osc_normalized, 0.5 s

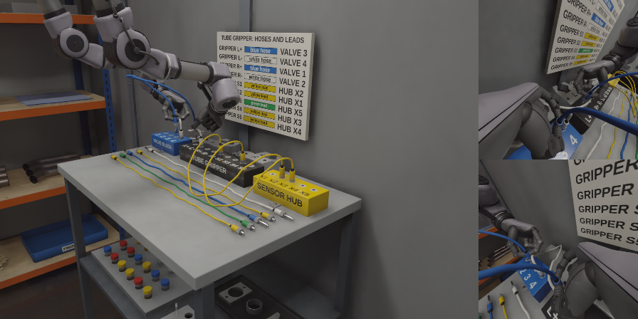R 441 -65 989, -45 58 -68, 86 50 -14, 1, tips 14 34 108, 22 56 111, 5 45 63, -12 43 56, -28 40 51. L 441 54 989, -44 -60 -67, -86 49 13, 1, tips 12 -34 108, 22 -56 110, 5 -45 63, -12 -43 56, -28 -40 51. Base. Camera -273 -1145 1309, 61 72 -32, 76 -65 1

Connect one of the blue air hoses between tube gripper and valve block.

[0.000, 0.000, 0.000, 0.000, 0.000, 0.000, 1.00, 0.000, -0.009, 0.006, 0.000, 0.007, 0.003, 0.000, 0.000, 0.000, 0.000, 0.000, 0.000, 0.000, 0.000, 0.000, 0.000, 0.000, 0.000, 0.000, 0.000, 0.000, 1.00, 0.000, 0.025, 0.013, 0.006, -0.025, 0.019, 0.000, 0.000, -0.007, 0.000, 0.000, 0.000, 0.000, 0.000, 0.000, 0.000, 0.000, 0.000]
